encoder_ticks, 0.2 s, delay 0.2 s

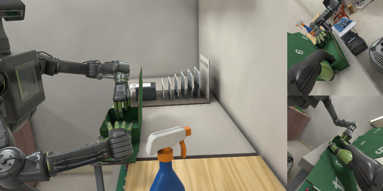R joints 41 41 -36 76 119 -86 -83, 455 -168 811, -8 50 -86, -13 85 51, 50, tips 69 88 86, 34 149 89, 5 156 99, -23 148 93, -50 126 78. L joints 67 41 -67 101 96 -67 -38, 445 80 853, 3 -3 -100, -1 100 -3, 5, tips 15 -34 124, 23 -54 124, 6 -54 123, -10 -44 55, -22 -42 51. Torso joints 331. Base. Camera 606 -1010 1272, -4 96 -29, 100 3 -7
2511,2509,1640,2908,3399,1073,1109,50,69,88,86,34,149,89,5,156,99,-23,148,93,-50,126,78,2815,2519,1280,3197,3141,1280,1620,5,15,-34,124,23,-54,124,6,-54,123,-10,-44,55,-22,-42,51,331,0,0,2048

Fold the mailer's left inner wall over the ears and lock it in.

2514,2504,1632,2896,3391,1070,1113,49,69,87,87,35,149,87,5,157,98,-23,148,93,-52,126,77,2795,2513,1270,3178,3138,1287,1604,0,17,-47,120,23,-52,123,6,-52,123,-10,-43,56,-22,-42,51,330,0,0,2048
